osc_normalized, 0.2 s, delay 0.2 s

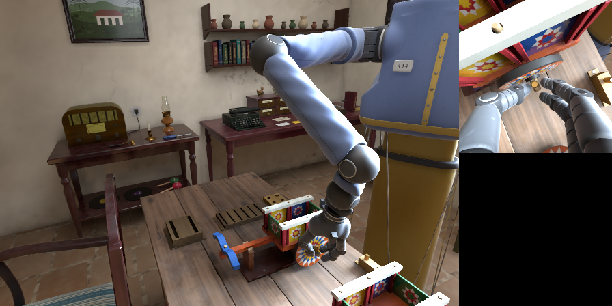R 688 -74 87, -18 -27 -94, -66 75 -9, 16, tips 0 -20 177, 15 19 179, -15 18 178. Base. Camera 1353 223 676, -66 -67 -34, -70 71 -4

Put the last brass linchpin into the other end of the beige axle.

[0.000, -0.001, 0.131, 0.000, 0.000, 0.000, 0.79, 0.000, 0.000, 0.000, 0.000, 0.000, 0.000, 0.000, 0.000, 0.000, 0.000, 0.000, 0.000]
